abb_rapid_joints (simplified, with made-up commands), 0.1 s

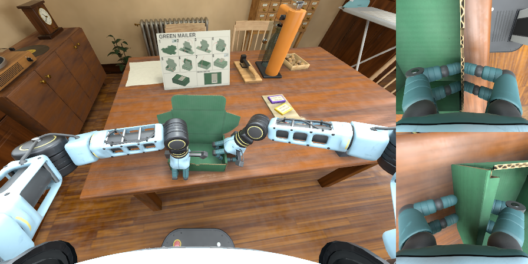R joints 81 50 -106 109 90 -49 -33, 427 -97 7, 2 41 -91, 3 91 41, 10, tips 19 -14 106, 19 12 106, -19 13 106, -19 -14 106. L joints 64 32 -84 115 66 -92 79, 367 60 24, 0 0 -100, -100 4 0, 0, tips 19 6 107, 19 -6 107, -19 -6 107, -19 6 107. Torso joints 624. Base. Head 0 52. Camera 128 0 558, 62 0 -79, 0 -100 0
T_ROB_R: MoveAbsJ [81.4,49.5,-106.2,108.7,90.3,-49.0,-32.6], v10, fine, tool0;
T_ROB_R: g_MoveTo 10.3;
T_ROB_R: Set_thumb [18.6,-14.2,106.3];
T_ROB_R: Set_index [18.6,12.2,106.0];
T_ROB_R: Set_middle [-18.6,13.0,106.0];
T_ROB_R: Set_ring [-18.6,-13.8,106.3];
T_ROB_L: MoveAbsJ [63.9,31.8,-84.1,114.8,66.3,-91.7,79.2], v10, fine, tool0;
T_ROB_L: g_MoveTo 0.0;
T_ROB_L: Set_thumb [18.6,5.7,107.1];
T_ROB_L: Set_index [18.6,-6.5,106.7];
T_ROB_L: Set_middle [-18.6,-5.9,107.0];
T_ROB_L: Set_ring [-18.6,6.2,107.1];
Set_torso [624.5];
Set_base [0.0,0.0,0.0];
Set_head [0.1,51.7];

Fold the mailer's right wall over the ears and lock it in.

T_ROB_R: MoveAbsJ [79.4,50.5,-105.7,107.7,91.8,-46.4,-36.0], v80, fine, tool0;
T_ROB_R: g_MoveTo 8.0;
T_ROB_R: Set_thumb [18.6,-14.0,105.9];
T_ROB_R: Set_index [18.6,10.1,104.0];
T_ROB_R: Set_middle [-18.6,12.1,105.1];
T_ROB_R: Set_ring [-18.6,-13.1,106.2];
T_ROB_L: MoveAbsJ [63.6,31.7,-84.4,114.3,66.1,-91.4,78.8], v20, fine, tool0;
T_ROB_L: Set_thumb [18.6,-4.4,100.1];
T_ROB_L: Set_index [18.6,9.7,90.9];
T_ROB_L: Set_middle [-18.6,10.6,91.2];
T_ROB_L: Set_ring [-18.6,-10.9,90.3];
Set_base [0.1,0.0,0.0];
